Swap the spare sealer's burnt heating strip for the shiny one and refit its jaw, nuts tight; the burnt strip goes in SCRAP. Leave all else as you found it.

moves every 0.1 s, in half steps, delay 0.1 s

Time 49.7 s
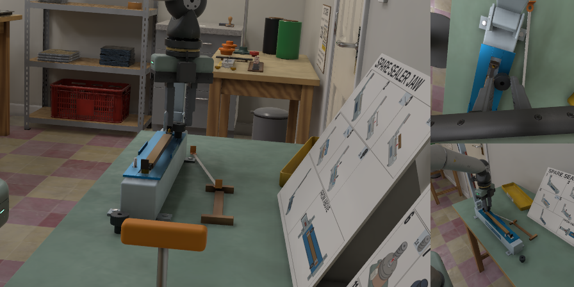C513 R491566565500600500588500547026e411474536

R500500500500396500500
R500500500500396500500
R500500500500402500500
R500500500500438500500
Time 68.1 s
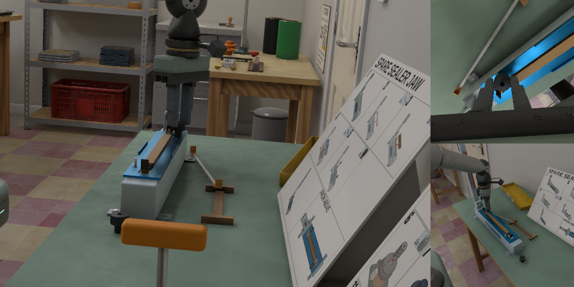C513 R491566565500600500439500421026e410474543

R500500500500416500500
R500500500500398500500
R500500500500396500500
R500500500500396500500
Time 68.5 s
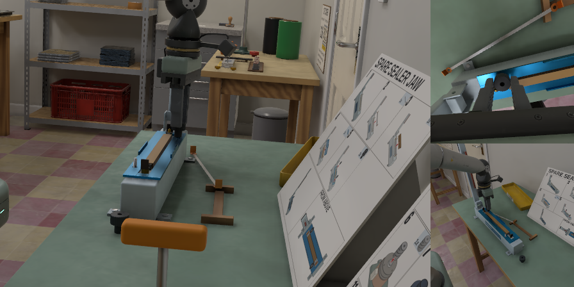C513 R491566565500600500496500400026e410474541

R500500500500394500500
R500500500500394500500
R500500500500396502500
R500500500500396500500
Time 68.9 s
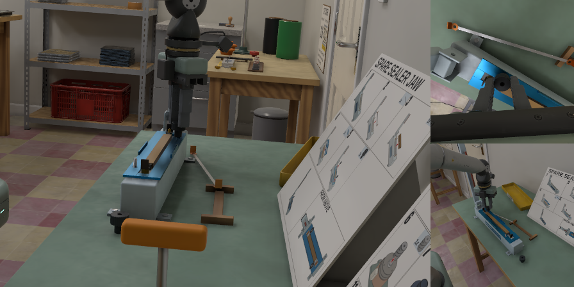C513 R491566565500600500562500421026e410474540

R500500500500394500500
R500500500500394500500
R500500500500394500500
R500500500500396500500
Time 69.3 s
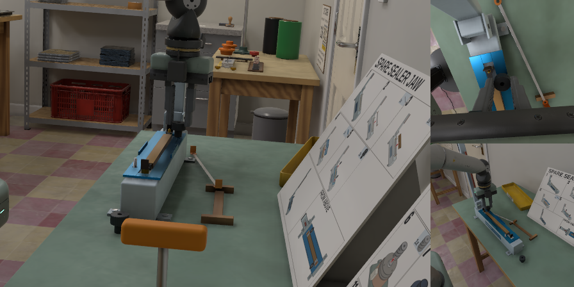C513 R491566565500600500600500499026e411474537

R500500500500396500500
R500500500500394500500
R500500500500394500500
R500500500500394500500
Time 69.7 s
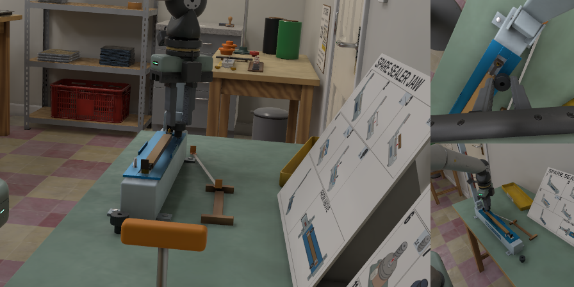C513 R491566565500600500577500563026e411474536

R500500500500402500500
R500500500500440500500
R500500500500480500500
hold
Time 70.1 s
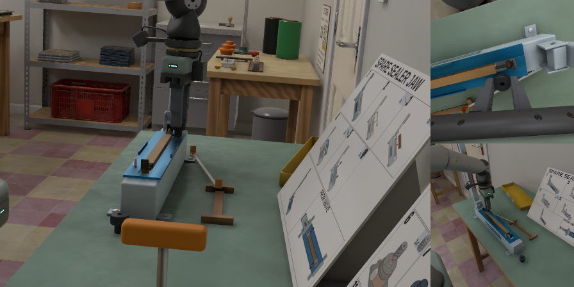C513 R490566565500600500521500598026e412475534

hold
R500500500500500500510
R500500500500500500505
hold
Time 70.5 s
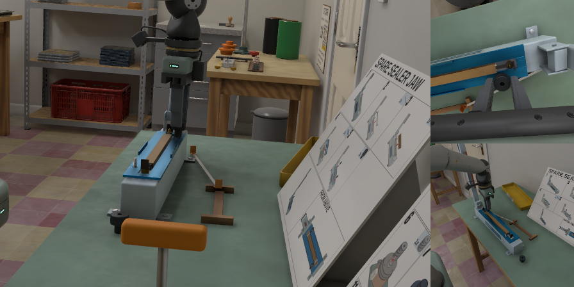C513 R491566565500600500521500598032e412475534

hold
R500502500500524500500
R500502500500566500500
R500500500500594500500
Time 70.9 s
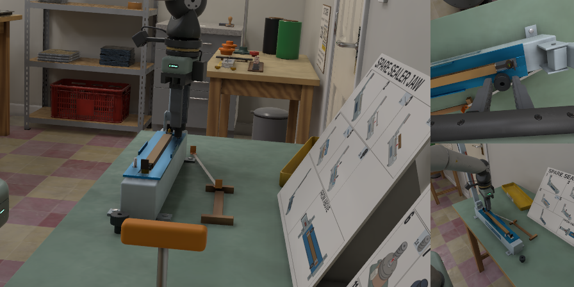C513 R491566565500600500535500594031e412475534

R500500500500604500500
R500500500500606500500
R500500500500604500500
R500500500500604500500
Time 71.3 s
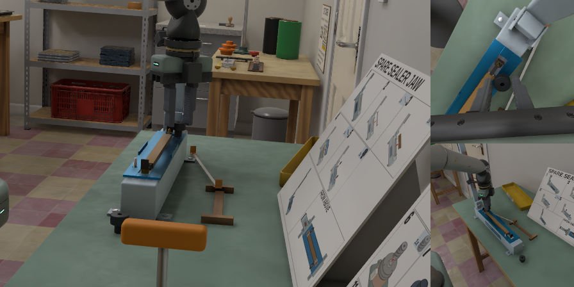C513 R491566565500600500586500551031e411474536

R500500500500606500500
R500500500500606500500
R500500500500604500500
R500500500500604500500
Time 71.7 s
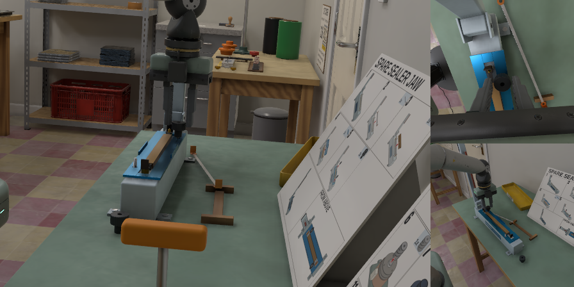C513 R491566565500600500593500464031e410474539

R500500500500606500500
R500500500500606500500
R500500500500604500500
R500500500500604500500
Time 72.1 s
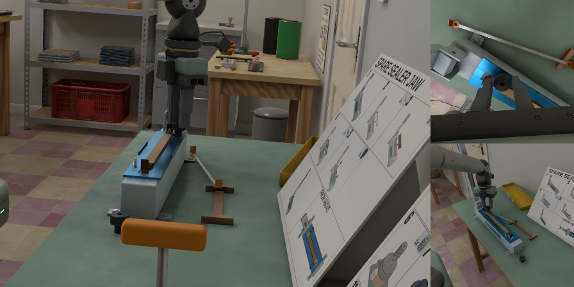C513 R490566565500600500539500408031e410474540

R500500500500604500500
R500500500500604500500
R500500500500606500500
R500500500500582500469
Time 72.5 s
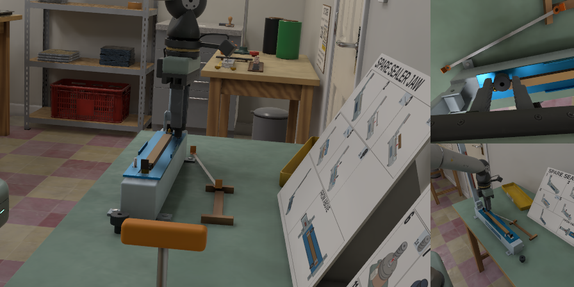C513 R490566565500600499471499404031e410474542

R500500500500538500500
hold
hold
R500500500500476500500
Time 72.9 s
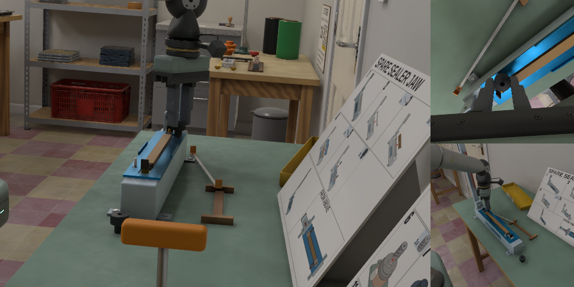C513 R491566565500600499438499421025e410474543

R500500500500434500500
R500500500500404500500
R500500500500396500500
R500500500500396500500
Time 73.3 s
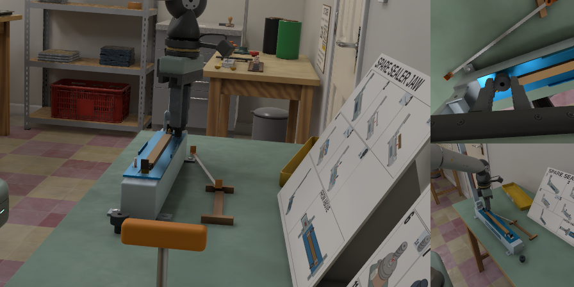C513 R491566565500600499477499403025e410474542

R500500500500396502500
R500500500500394502500
R500500500500394500500
R500500500500396500500
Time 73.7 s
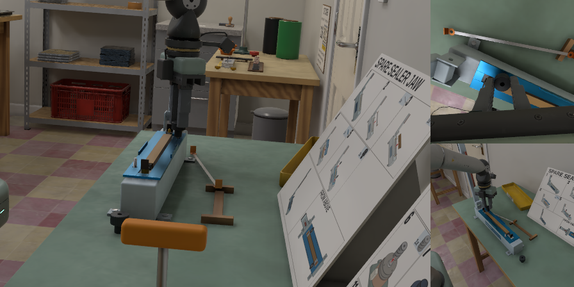C513 R491566565500600499562500421025e410474539

R500500500500396502500
R500500500500394502500
R500500500500394500500
R500500500500396500500
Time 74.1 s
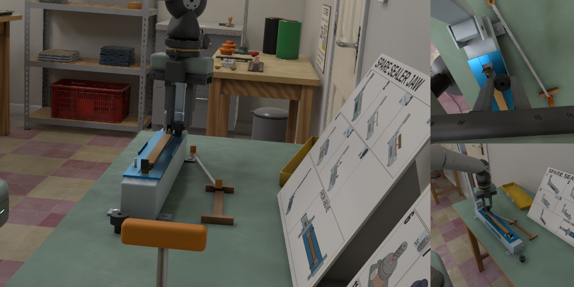C513 R491566565500600500598500479025e411474538

R500500500500396502500
R500500500500394502500
R500500500500394500500
R500500500500394500500
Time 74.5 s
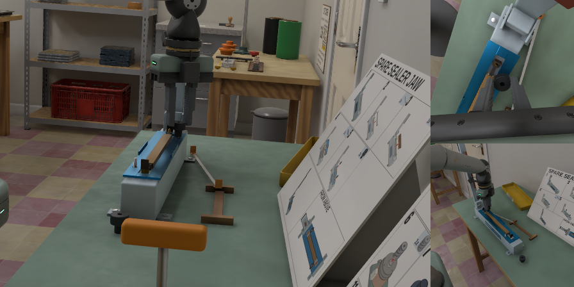C513 R491566565500600500583500555025e411474536

R500500500500396500500
R500500500500420500500
R500500500498460500500
hold
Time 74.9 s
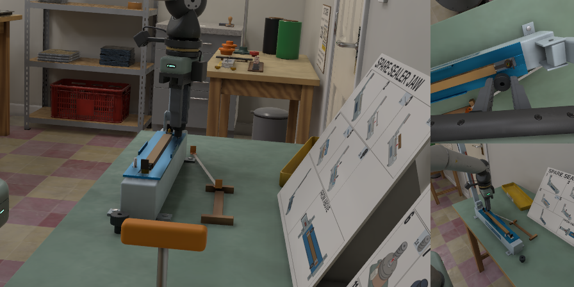C513 R491566565500600500522500597025e412475534

hold
R500500500500500500510
R500500500500500500506
R500500500498508500500
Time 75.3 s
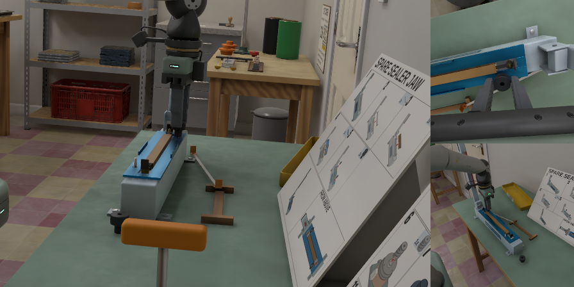C513 R491566565500600500520500598034e412475534

R500500500498546500500
R500500500500584500500
R500500500500602500500
R500500500500604500500
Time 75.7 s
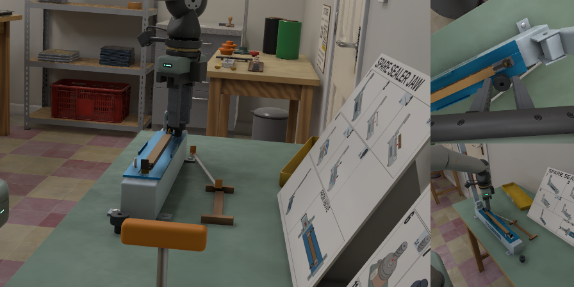C513 R491566565500600500559500580031e412475535

R500500500500606500500
R500500500500606500500
R500500500500604500500
R500500500500604500500
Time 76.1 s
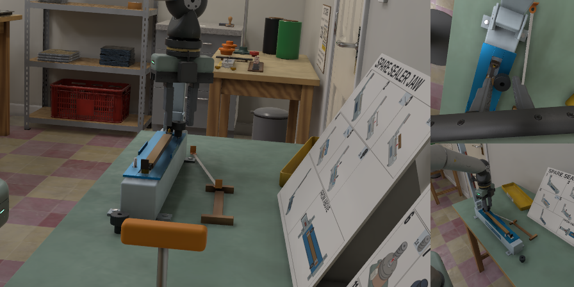C513 R491566565500600500599500513031e411474537

R500500500500606500500
R500500500500604500500
R500500500500604500500
R500500500500604500500
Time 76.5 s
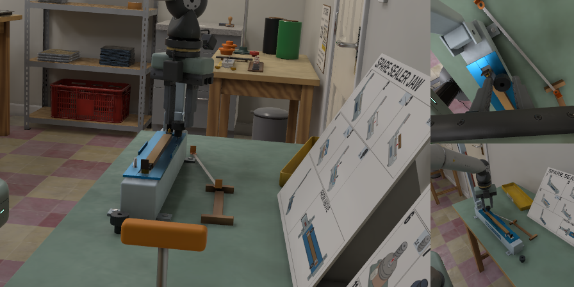C513 R491566565500600500579500439031e410474539

R500500500500606500500
R500500500500606500500
R500500500500604500500
R500500500500604500500
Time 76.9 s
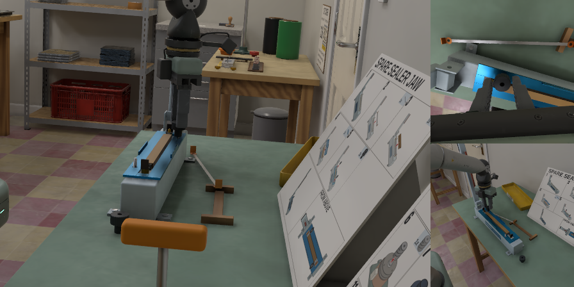C513 R491566565500600500510500401031e410474541

R500502500500606500500
R500502500500598500469
R500500500500560500500
hold
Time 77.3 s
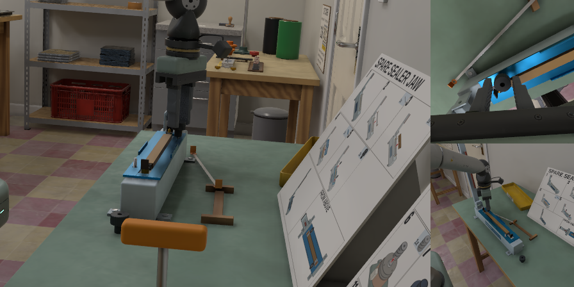C513 R491567565500600500441500419026e410474543

hold
R500498500500500500500
R500496500
R500494500500494500500
R500492500500456500500
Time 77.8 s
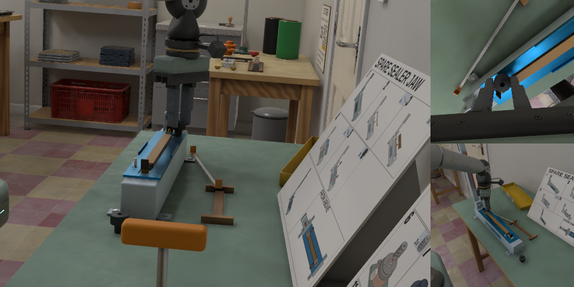C513 R491567565500600500439500421026e409474543

R500492500500416500500
R500492500500398500500
R500492500500396500500
R500492500500394500500
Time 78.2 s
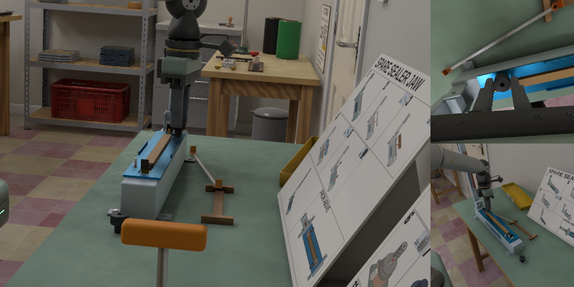C513 R491567565500600500486500401026e410474541

R500492500500394500500
R500492500500396500500
R500492500500396500500
R500492500500394500500
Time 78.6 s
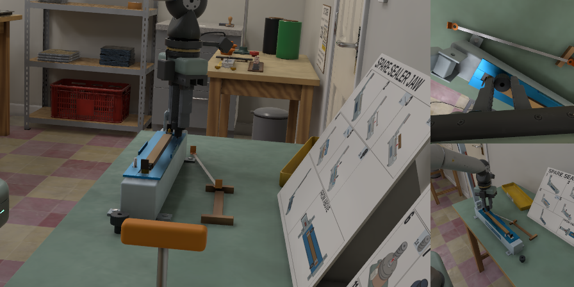C513 R491566565500600500561500421026e410474540

R500492500500394500500
R500492500500396500500
R500490500500396500500
R500490500500394500500
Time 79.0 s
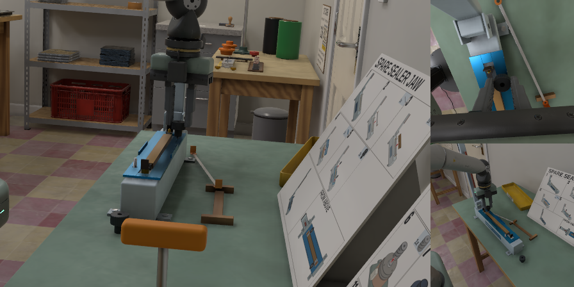C513 R491566565500600500600500499026e411474537

R500490500500394500500
R500490500500396500500
R500490500500396500500
R500502500500394500500
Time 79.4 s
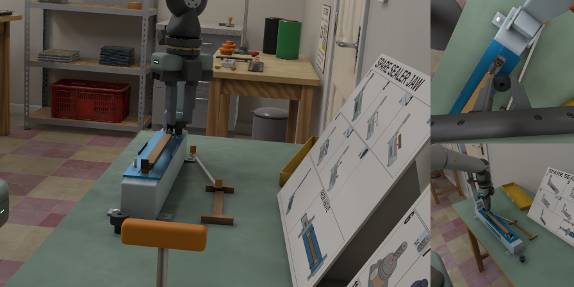C513 R491565565500600500577500564026e411474536

R500502498500402500500
R500502498500440500500
hold
hold
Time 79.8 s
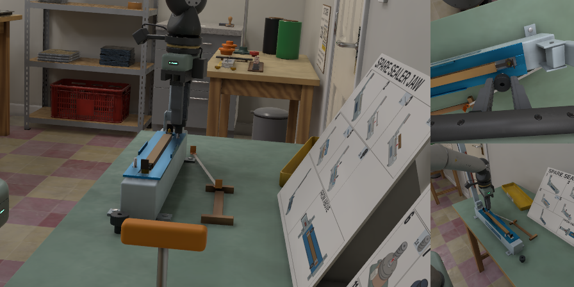C513 R491565565500600500522500597026e412474534

R500500500500500500500
hold
R500496500
R500478500
R502460498
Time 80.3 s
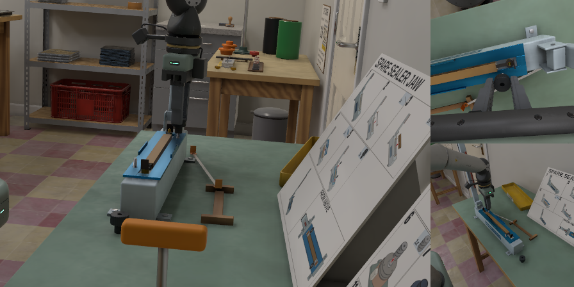C513 R491563565500600500521500598026e411474534

R512458488500508500500
R528470476500516500500
R540494466500520500500
R547514456500526500500
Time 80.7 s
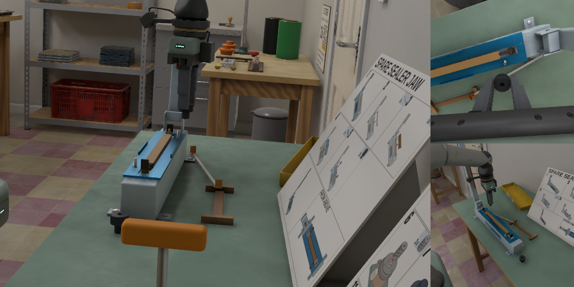C513 R496557560500600500531500595026e413475533

R562530441500534500500
R576538430500542500500
R582542427500544500500
R580540428500544498500
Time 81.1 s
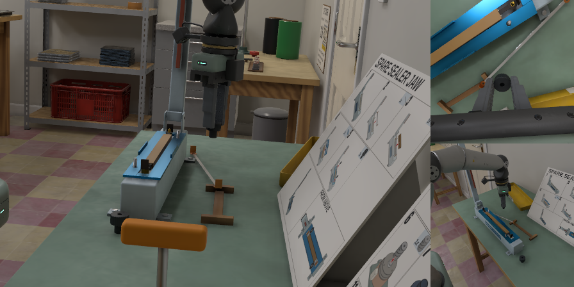C513 R509564548499600500554500584026e422479530

R574538431498542498500
R565540438498536500500
R552550455500528500500e550538494
R535560469500520498500e538532497
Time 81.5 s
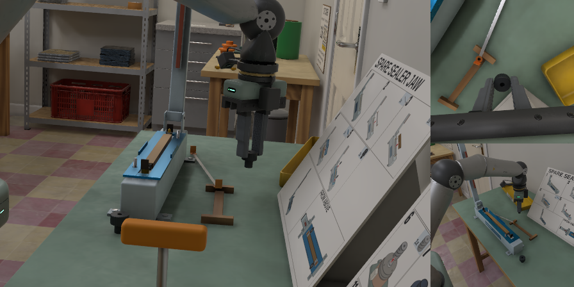C513 R525573533499600500576501565026e437489526

R517554484500510498500e524522495
R505542493
R500522500
R500508500500500500514
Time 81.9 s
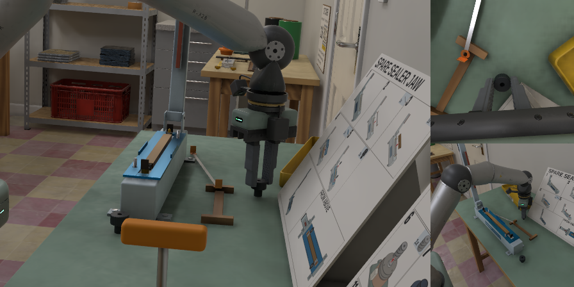C513 R528584530500600500580500560026e443494525

hold
hold
hold
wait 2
R500476500
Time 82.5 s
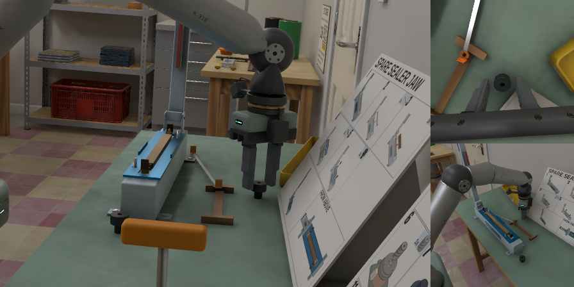C513 R528584530500600500580500559040e443494525

R496452499500502500534
R479436496500508500500
R460434493500518500500
R435440490500530500500
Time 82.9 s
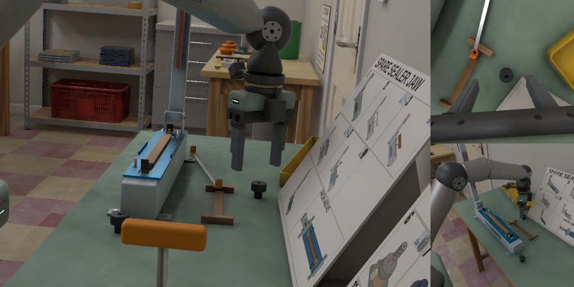C513 R525573530500600500583500556074e439491525

R414450486500538500500
R400450481500544500500
R394450480500548500500
R397452483500546502500
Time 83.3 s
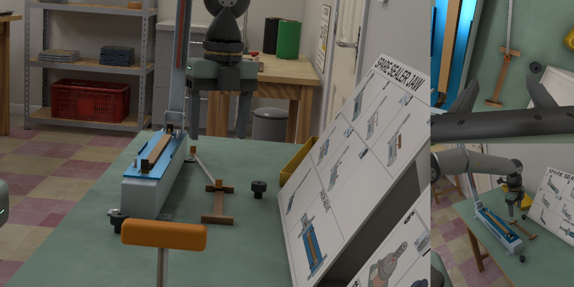C513 R503560526501600500597499524074e415476528

R405456484500542502500
R422470487500536502500
R441488489500528502500
R462518493500518502500
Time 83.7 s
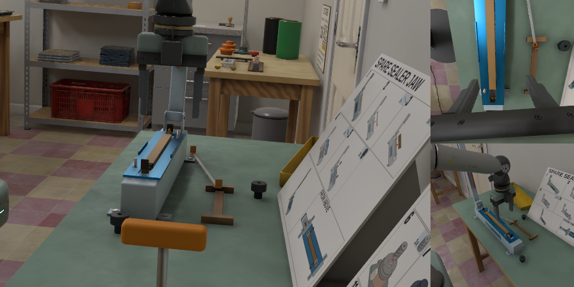C513 R485554523500600500600500497074e398471531

R477540494500510500500
R489550498
R498544500
R500526500
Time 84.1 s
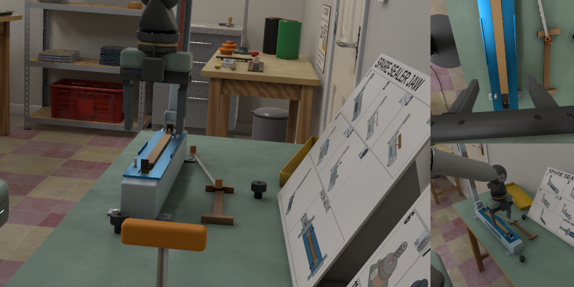C513 R482562522501600500600500492074e398471531

R500508500
hold
hold
R503510526
R504518554498500502500
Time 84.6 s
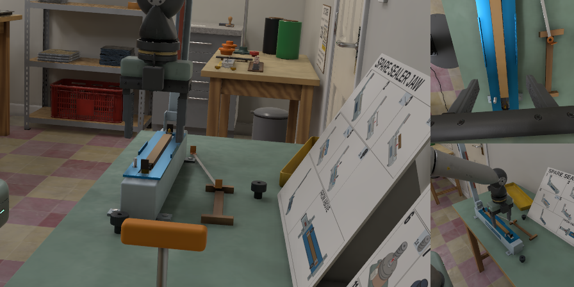C513 R482564523501600500600499492074e399471531

R506524564
R505526558
R503530538
R501532518
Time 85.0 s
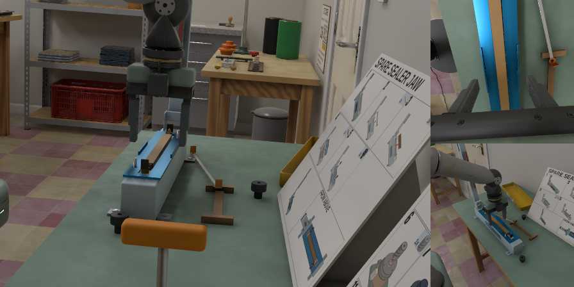C513 R483569534499600499600501492074e402472533

R501522504
hold
hold
R500500500500500500460
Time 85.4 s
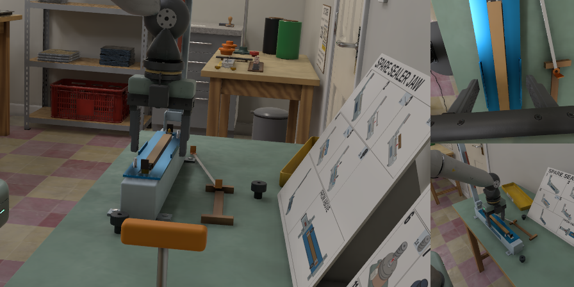C513 R484574537499600499600501492074e404472533

R500500500500500500460
R500500500500500500460
R500500500500500500490
R500498500500500500490
R500498500500500500490
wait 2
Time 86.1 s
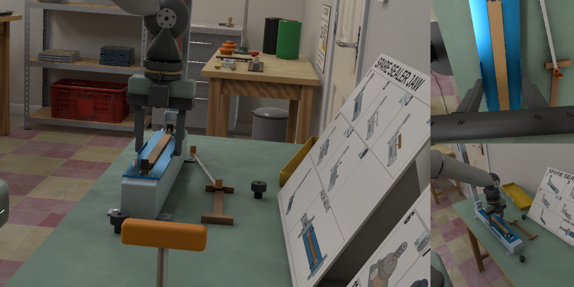C513 R484573537499600499600501492058e404472533

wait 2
R502480500502500498500
R502458500
R508444498
R518444499
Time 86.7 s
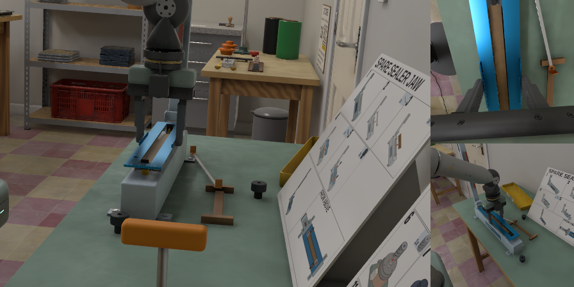C513 R484568537500600500600500492058e402472533

R536458497
R557476499
R569496511
R571512529
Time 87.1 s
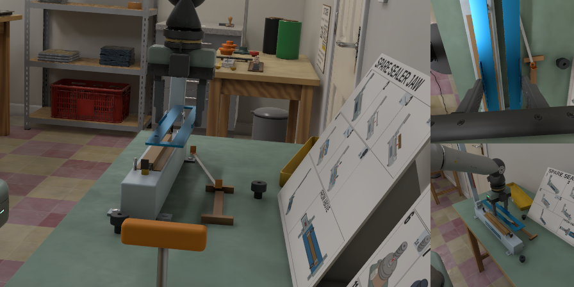C513 R494560537500600500600500492058e406473532

R565522553
R559530574
R556534587
R556536591
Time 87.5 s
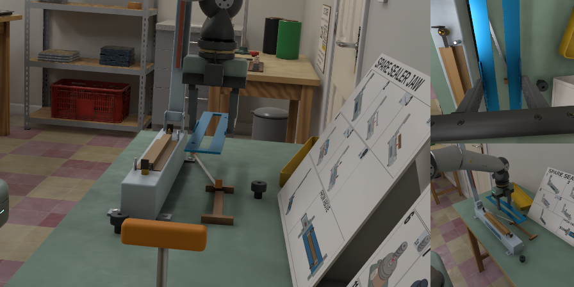C513 R509566552500600500600500492058e425480535

R557536593
R559536593
R554534587
R548536578
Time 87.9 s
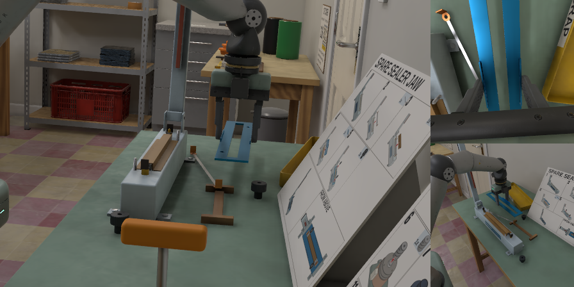C513 R522574572500600500600500492058e439491543

R536548560
R526558540
R514552520
R505540505
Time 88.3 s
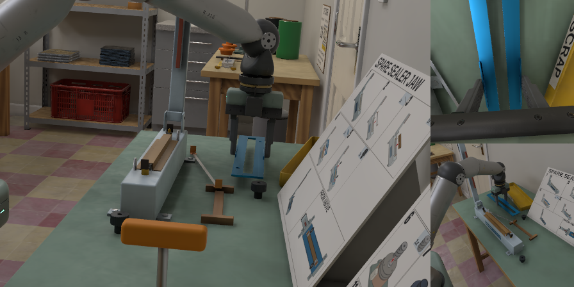C513 R528586582500600500600500492058e448500549

R500522500
R500508498500500500516
hold
hold
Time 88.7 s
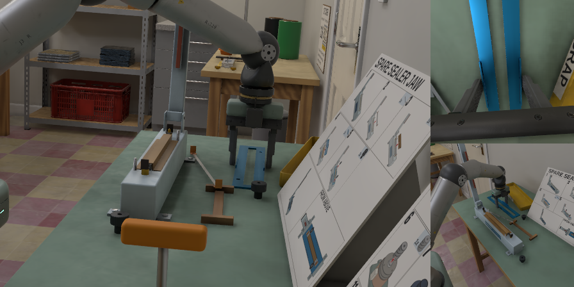C513 R528589582500600500600500492074e449500549

hold
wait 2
R500478500
R498454500
R495436495
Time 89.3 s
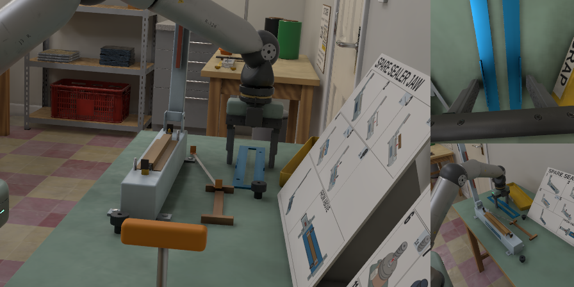C513 R528585582500600500600500492074e447499548

R491432487500500500460
R475440466500500500460
R457452445500500500473
R440458424
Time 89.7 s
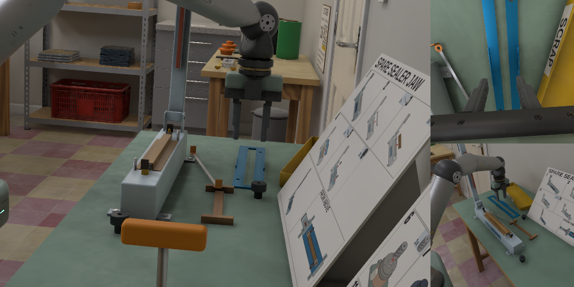C513 R523572576501600500600499492034e439491544

R432462411
R426464404
R426464404
R426464404
